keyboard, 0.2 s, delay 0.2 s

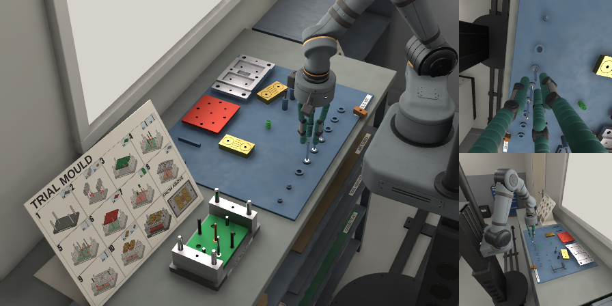R 204 1235 1426, -1 100 1, -90 -1 -43, 23. Base. Camera 1331, 0 67 74, 100 1 0

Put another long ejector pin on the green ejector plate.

> f14
